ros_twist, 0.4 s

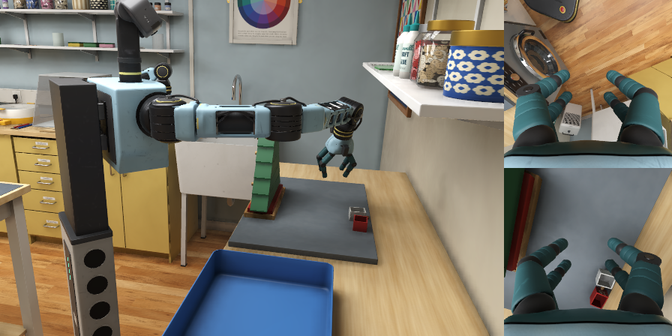R 625 -256 1024, 13 30 -95, 92 -40 0, 54, tips 18 -35 131, 19 35 131, -19 35 131, -19 -35 131. L 303 399 1081, -1 0 -100, -30 95 0, 50, tips 19 33 131, 19 -33 131, -19 -33 131, -19 33 131. Base. Camera -295 -1159 1417, 53 80 -30, 84 -54 2

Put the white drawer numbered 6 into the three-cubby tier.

right_twist: {linear: {x: 0.029, y: -0.175, z: -0.087}, angular: {x: 0.14, y: -0.11, z: -0.52}}
right_gripper: {position: 0.055}
right_thumb: {thumb_x: 0.000, thumb_y: 0.000, thumb_z: 0.000}
right_index: {index_x: 0.000, index_y: 0.000, index_z: 0.000}
right_middle: {middle_x: 0.000, middle_y: 0.000, middle_z: 0.000}
right_ring: {ring_x: 0.000, ring_y: 0.000, ring_z: 0.000}
left_twist: {linear: {x: 0.000, y: -0.001, z: 0.000}, angular: {x: 0.00, y: 0.00, z: 0.00}}
left_gripper: {position: 0.049}
left_thumb: {thumb_x: 0.000, thumb_y: 0.000, thumb_z: 0.000}
left_index: {index_x: 0.000, index_y: 0.000, index_z: 0.000}
left_middle: {middle_x: 0.000, middle_y: 0.000, middle_z: 0.000}
left_ring: {ring_x: 0.000, ring_y: 0.000, ring_z: 0.000}
cmd_vel: {linear: {x: 0.000, y: 0.000}, angular: {z: 0.000}}
